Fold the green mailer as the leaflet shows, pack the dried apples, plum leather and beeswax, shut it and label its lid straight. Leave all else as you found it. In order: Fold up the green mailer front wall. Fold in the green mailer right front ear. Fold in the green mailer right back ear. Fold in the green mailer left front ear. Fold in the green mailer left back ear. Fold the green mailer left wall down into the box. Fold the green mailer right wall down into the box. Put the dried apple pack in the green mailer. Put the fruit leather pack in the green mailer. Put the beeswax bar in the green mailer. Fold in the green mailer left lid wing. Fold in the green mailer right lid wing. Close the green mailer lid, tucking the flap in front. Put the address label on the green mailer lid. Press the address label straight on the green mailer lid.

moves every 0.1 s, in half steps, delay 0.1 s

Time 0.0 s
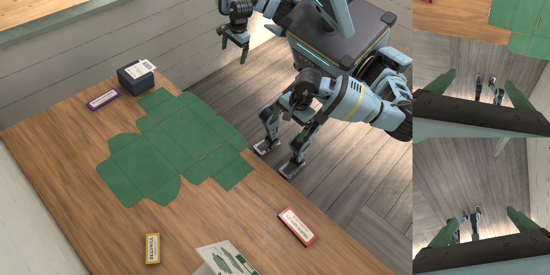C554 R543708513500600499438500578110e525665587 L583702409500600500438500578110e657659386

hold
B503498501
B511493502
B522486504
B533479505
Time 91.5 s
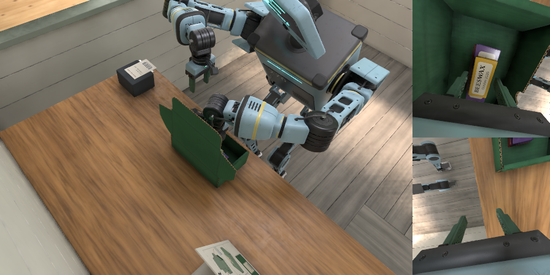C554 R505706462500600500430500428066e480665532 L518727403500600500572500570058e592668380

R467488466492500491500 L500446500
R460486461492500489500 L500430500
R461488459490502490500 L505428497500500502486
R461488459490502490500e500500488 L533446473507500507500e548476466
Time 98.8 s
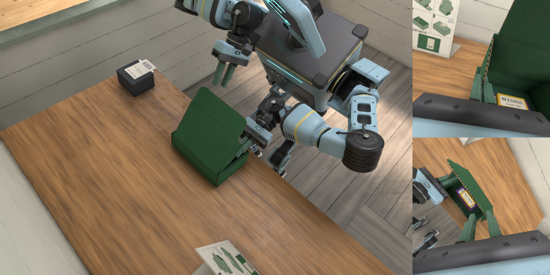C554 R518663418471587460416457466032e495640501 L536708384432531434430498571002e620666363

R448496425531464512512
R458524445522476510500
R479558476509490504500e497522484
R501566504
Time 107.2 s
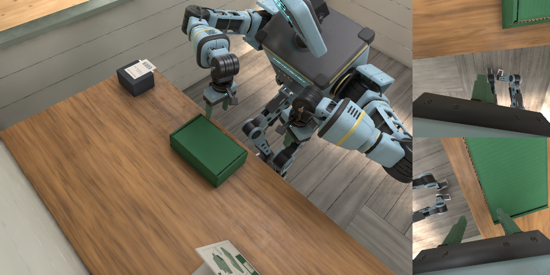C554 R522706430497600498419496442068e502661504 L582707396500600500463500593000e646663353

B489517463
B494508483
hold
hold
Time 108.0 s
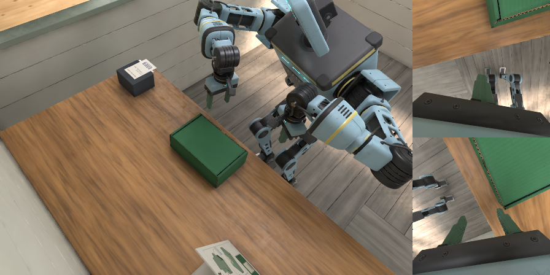C554 R523706440497600498413496451068e512661516 L579707399500600500473500596000e638663349

hold
R465502538489496515492
R427506576478494531500
R413506595473494536500e482510642
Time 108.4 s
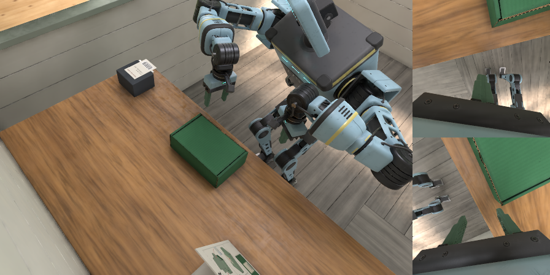C554 R516707447486598490415482450060e509662528 L580707399500600500473500596000e638663349

R414504593474494536500e494512646
R416502588474492536500
R418502588474492536500
R416504592474494536500
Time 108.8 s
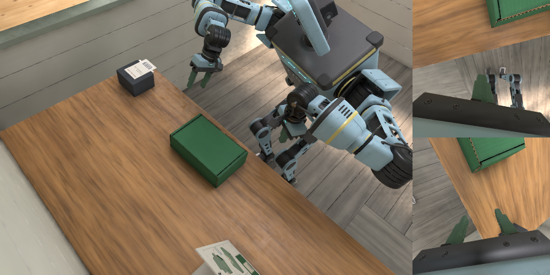C554 R497708467462587470427451452060e510667559 L580707399500600500473500596000e638662349

R416500592473494538500
R418500590475492538500
R418500590474492536500
R418498592473494536500
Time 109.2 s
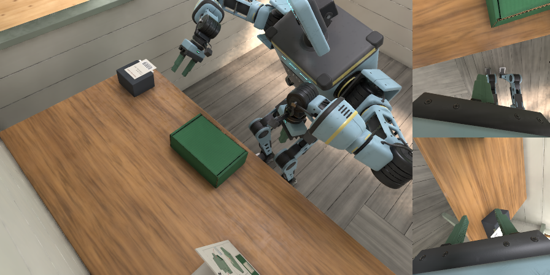C554 R479708487442566452447425461060e523678589 L579707399500600500473500596000e638662349

R418498592473494536500
R418496592473494536500
R425496586474494534500
R456498554484496522500
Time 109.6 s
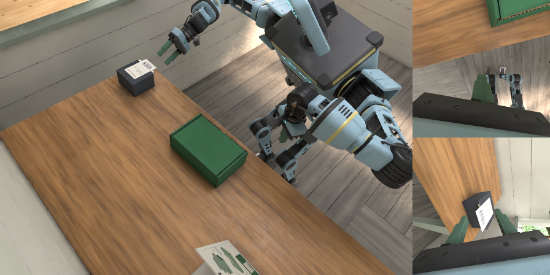C554 R464707505431541440468409474060e537682603 L579707399500600500473500596000e638662349

R485500517
hold
R500500498500500500500
hold
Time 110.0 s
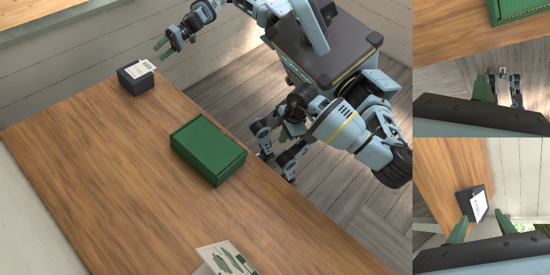C554 R460707509430534437475406477060e542682607 L579707399500600500473500596000e638662349

R498504498500500500490
R481518487500498500500
R465532476500496500487
R462532471
R470520473
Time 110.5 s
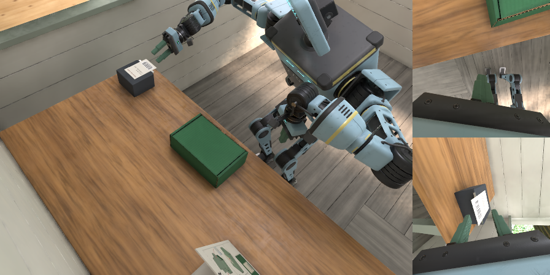C554 R455712506431534436475406477046e536684602 L579707399500600500473500596000e638662349

R480510482
R488506490
R495502495e493496495
R498500498e495490497
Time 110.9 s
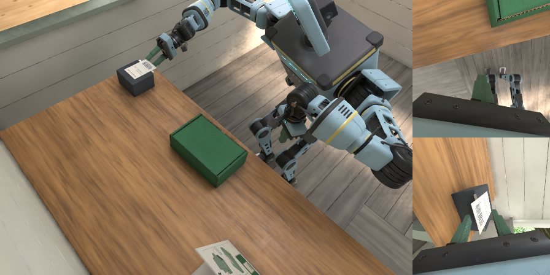C554 R452714502431534436475406477046e533684600 L579707399500600500473500596000e638662349

Re500496500
R500500500500500500460
R500502500500500500460
R500498500500500500462
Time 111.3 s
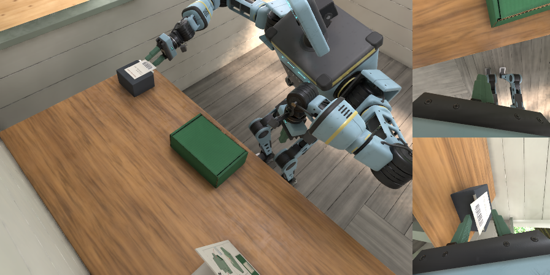C554 R451714502431534436475406477031e532683599 L579707399500600500473500596000e638662349

hold
hold
R500502500
R500500500
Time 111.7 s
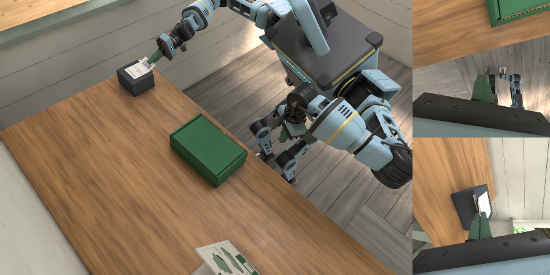C554 R451714502431534436475406477000e532683599 L579707399500600500473500596000e638662349

R500492500
R500480498
R497468496
R497458496
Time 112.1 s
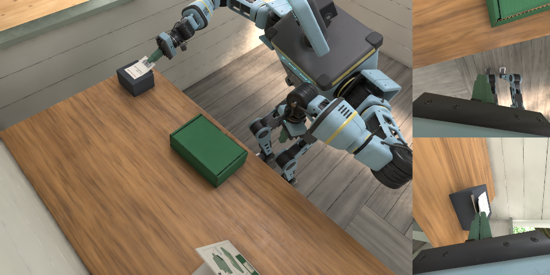C554 R451711502431534436475406477000e532683599 L579707399500600500473500596000e638663349

R498442500
R500434502
R507430507
R510434510
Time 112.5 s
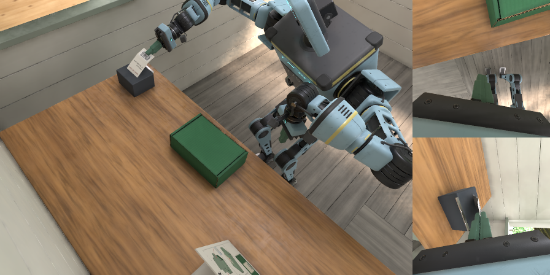C554 R451698502431534436475406477000e533680600 L579707399500600500473500596000e638662349

R507456507
hold
R500500500
R500500500
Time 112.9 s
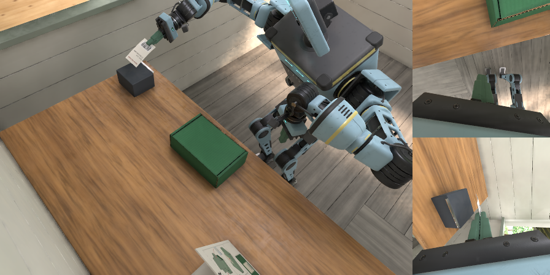C554 R452691503431534436475406477000e534679601 L579707399500600500473500596000e638663349

R505500493 L494500499500502500500
R526502458 L467496496496514501500
R551504420 L436494494494524501500
R562504404e456490456 L421494493492530502500
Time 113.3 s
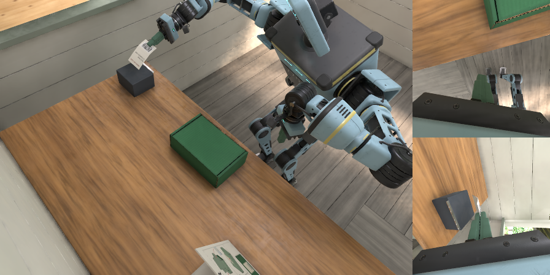C554 R456691497431534436475406477000e531679597 L575706399500600499480501598000e632662351

R564504402e453486446 L419492494493532504500
R566502403 L419492494493532504500
R564504404500498500500 L421492493493532504500e446490525
R564504402 L419492494492532502500e443490530
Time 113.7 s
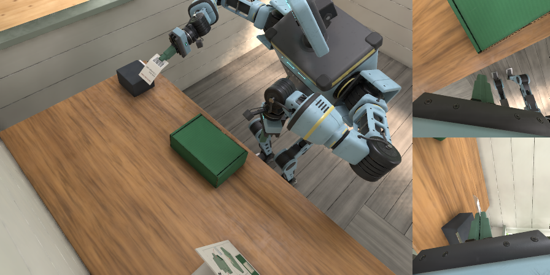C554 R471692476431534436475406477000e520677584 L557705398498600494503506600000e619661356

R566504401 L417492494493532504500e445492531
R564506404 L419494494493530504500
R564504404 L419490494491530504500
R566504401 L419490494491532504500
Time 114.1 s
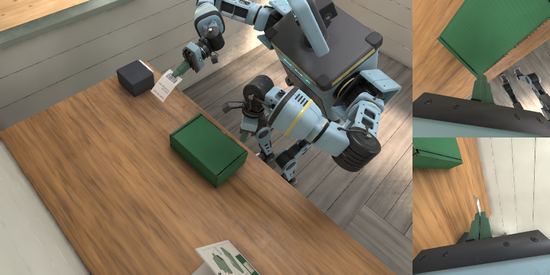C554 R483693457432534435475406477000e512676569 L542704397495599490524511597000e610660361

R566504401e476488378 L417492494493532504500
R564504404 L419492494493532504500
R564502404500498500500 L419492494493532504500
R564504404 L419492494493530504500
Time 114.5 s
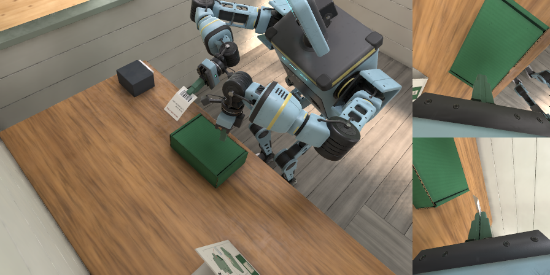C554 R497693435432534435475406477000e507674542 L524702395490599486546517587000e598660369

R564504404e515496379 L417490494491530504500e454492554
R564504404e524494383 L418490496491532504500
R562502410e530494394 L424490495493530504500
R538502445e522502435 L453496497496518503500
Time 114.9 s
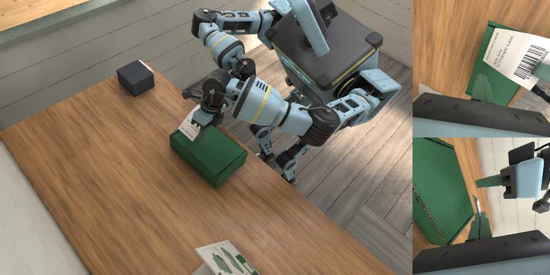C554 R511694414432534435475406477000e510674516 L506700394485598484564522573000e588659381

R515502481e508502478
R500500500500498500500 L498498498498502502500
hold
hold
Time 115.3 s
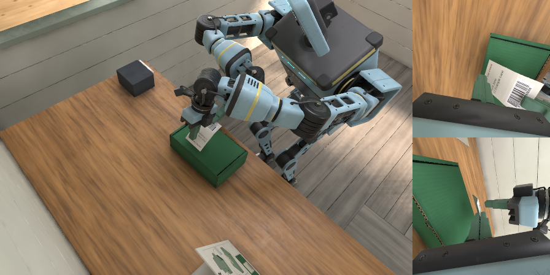C554 R516694407432534435475406477000e513674508 L500699394483597483570524567000e584659386

R500514500500498500500 L502504500500498500500
R500528502500494500500 L504510501
R505540507 L509520506504498497500
R510548510 L515526511505500495500
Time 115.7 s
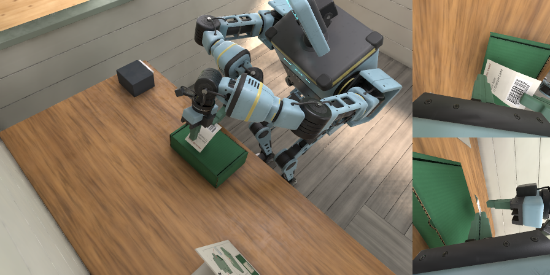C554 R516698408434534433476406476000e512677510 L501701394483597483570524568000e585660385

R513550512 L517532515505500495500
R513544514 L516536517505500495500
R510532510e500512500 L511536514
R507522507 L508534509504500497500
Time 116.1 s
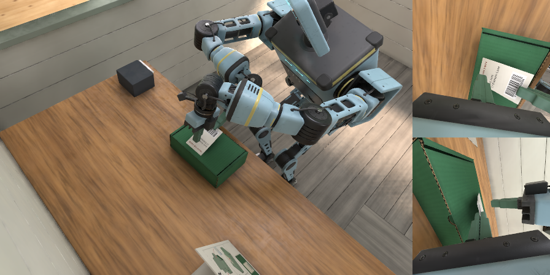C554 R519708410434534433476406476000e512683510 L504708398487598487570519568000e586664382

R505514503 L505530503
R500510502 L500526500
L500524500
L500522500
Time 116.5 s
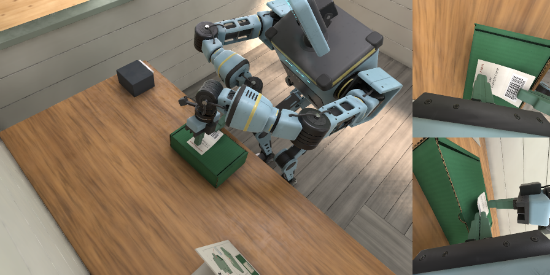C554 R519711411434534433476406476000e511684510 L505714398488599488571517569000e586667381

R500498498
R498496498500500500512 L500508500
R498494498
R500492500
